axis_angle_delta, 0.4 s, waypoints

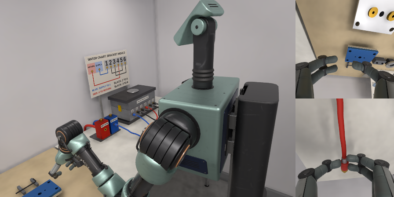R 398 -820 61, 10 -34 -93, 99 3 10, 11, tips 0 -16 130, 12 12 130, -12 14 131. L 562 220 144, 43 -1 -90, 1 100 -1, 30, tips 0 24 129, 12 -23 130, -12 -23 130. Base. Camera -122 605 689, 51 -80 -34, -85 -52 -6

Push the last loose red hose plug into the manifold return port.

right position: 0.0 0.0 1.8; rotation: 0.99 0.16 0.00 0.2; gripper: 0.0; thumb: 0.0 1.4 -0.9; index: 0.0 -1.0 -0.6; middle: 0.0 -1.2 -0.7
left position: 0.0 0.0 0.0; gripper: 3.1; thumb: 0.0 0.1 0.0; index: 0.0 -0.1 0.0; middle: 0.0 0.0 0.0
base: 0.0 0.0 0.0
